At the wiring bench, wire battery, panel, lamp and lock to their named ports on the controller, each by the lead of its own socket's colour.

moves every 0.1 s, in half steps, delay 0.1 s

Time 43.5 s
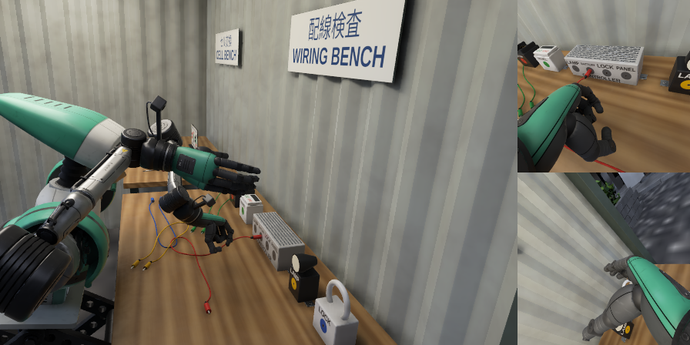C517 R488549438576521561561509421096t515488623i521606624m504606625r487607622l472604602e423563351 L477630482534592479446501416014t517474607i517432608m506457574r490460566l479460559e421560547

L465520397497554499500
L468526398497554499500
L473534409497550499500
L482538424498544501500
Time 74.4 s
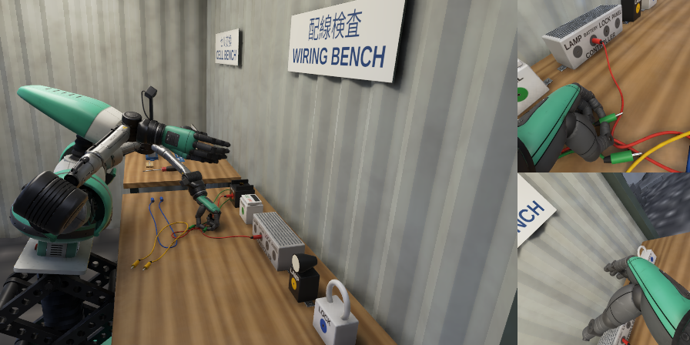C517 R469549494576521561561509421096t515488623i521606624m504606625r487607622l472604602e403563406 L454653557488590459404500527000t518465606i519445608m507456568r490460560l479461554e376586638

L498482501502472499500t501491496i502510495m500500497l500499498
L499476503502460499500t500495498i501507497m500500497r500499498
L500474504502450499500m500499497r500499498l500499499
L502472508500444500500t501493497i502508496l500499499
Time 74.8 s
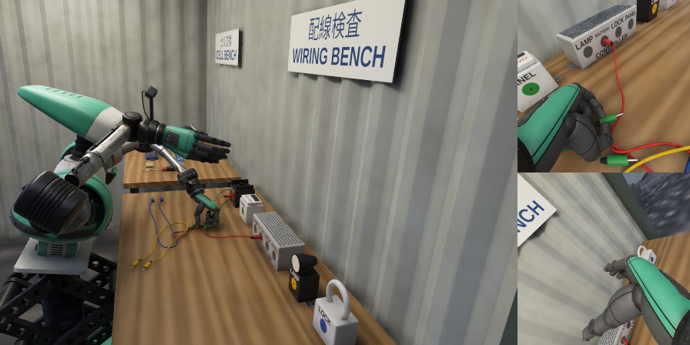C517 R469549494576521561561509421096t515488623i521606624m504606625r487607622l472604602e403563406 L454650557495591459401500510000t518466606i519445609m507456565r490459557l478460552e374584639

L504472509501440502500t501491496i502509494r499499499
L506472513502438499500t501490495i502511493r499498499
L508474516502438499500t501489494e527480483
L509478520502440499500t501488493i501513492r500499500e534480478
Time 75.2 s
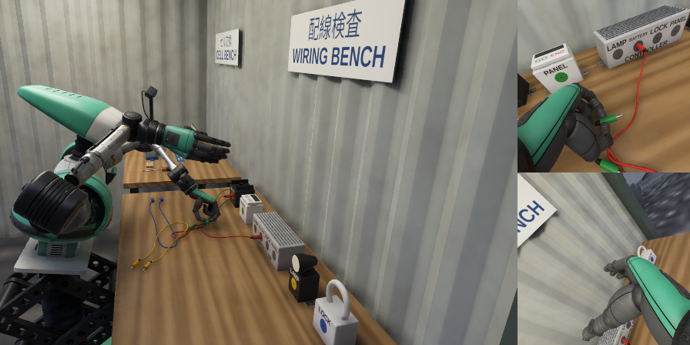C517 R469549494576521561561509421096t515488623i521606624m504606625r487607622l472604602e403563406 L456644559512591461404500471001t517466606i520445609m507455563r490458556l478459551e376584638

L512482521501440502500t503487493
L512488521502440504500
L514492525502438504500
L514494525501438502500
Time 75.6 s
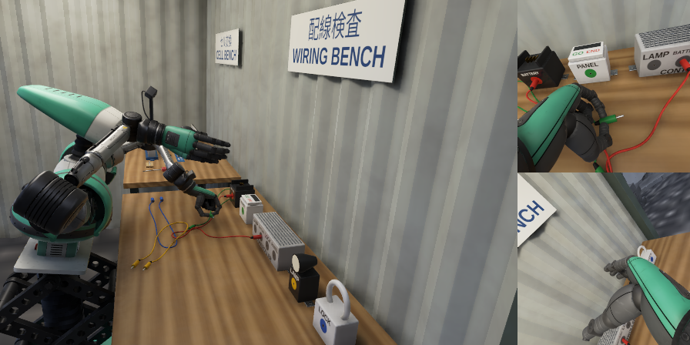C517 R469549494576521561561509421096t515488623i521606624m504606625r487607622l472604602e403563406 L458640564526592470424500435000t516466606i520446608m507455563r490457556l478459551e383580633

L514498525501440502500
L515500524501440502500
L515502524501440502500t503491495i501509495
L517504523501440502500t503494497i500506497e545500455
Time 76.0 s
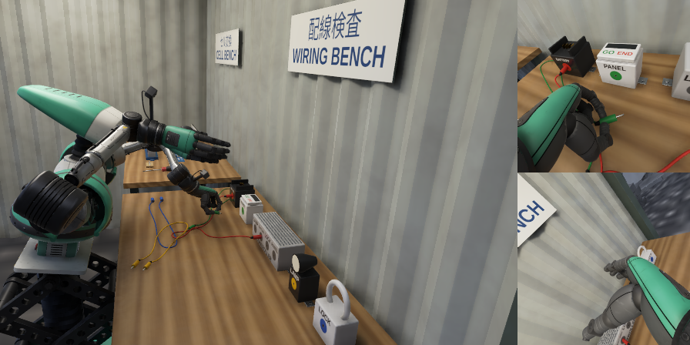C517 R469549494576521561561509421096t515488623i521606624m504606625r487607622l472604602e403563406 L462640570535592483458500409000t517466606i520446608m507455563r490457556l478459551e392580626

L517506523500440504500t502494497e542500454
L516508521500440504500e541496450
L516510519501444502500t501493496e535484448
L517510517500448500500e530472446
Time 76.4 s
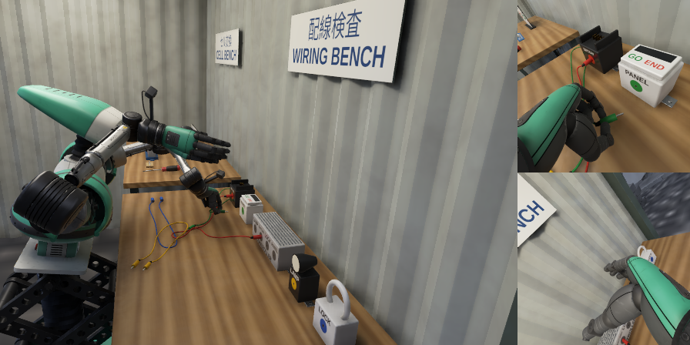C517 R469549494576521561561509421096t515488623i521606624m504606625r487607622l472604602e403563406 L465641575537593499498499400001t518466607i519445609m507455563r490457556l478459551e400580617

L514508511500458500500t501494497e522468452
L511508506501468502500t501493497e516474459
L506506504501482502500t501494497e512484470
L504502503500492500500
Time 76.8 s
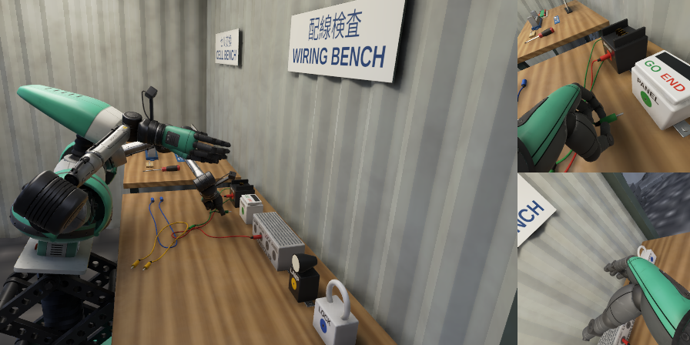C517 R469549494576522561561509421096t515488623i521606624m504606625r487607622l472604602e403563406 L468643578535593510528500404001t518466606i519445609m507455563r490457556l478459551e405575607

hold
hold
hold
hold
